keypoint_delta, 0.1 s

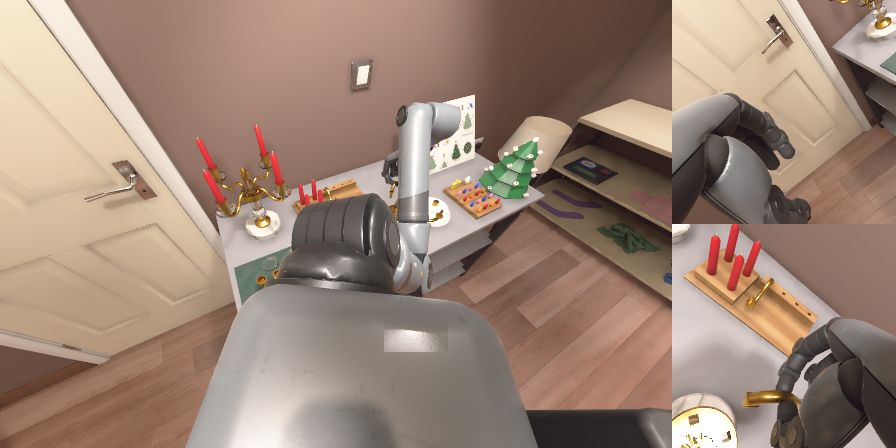R 185 455 537, 8 96 -26, -51 27 82, 0, tips 16 36 107, 25 53 108, 6 45 64, -14 43 56. L -467 278 -130, -2 100 1, 39 1 -92, 39, tips 17 -19 124, 26 -75 125, 6 -75 125, -13 -40 67. Base. Head -84 50. Camera 688, 0 77 64, 100 0 0

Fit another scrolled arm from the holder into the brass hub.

R504497488512500509507500505t508520490i499482487m500500501r500500500 L500500500501500496498500505t500500500i500500500m500500500r500500500 B500500500
